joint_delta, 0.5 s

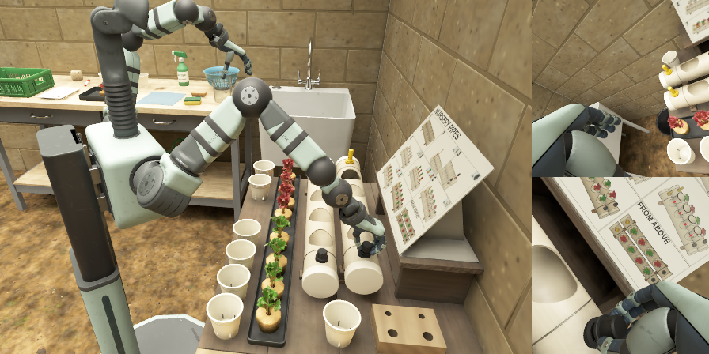R joints 138 6 -44 105 -24 2 11, 498 -471 166, 1 2 -100, 85 -53 0, 20, tips 12 22 104, 18 56 105, 4 55 105, -10 50 102. L joints 164 21 59 85 78 -35 -32, 466 150 483, 0 0 -100, -100 0 0, 81, tips 13 10 103, 18 -89 104, 3 -90 105, -11 -90 102. Torso joints 707. Base. Camera -118 -952 796, 47 73 -50, 84 -54 0

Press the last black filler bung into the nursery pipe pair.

R489504506500502508501484t503526490i499483494m500493497r500500500 L499498499497500499499500 B500500500
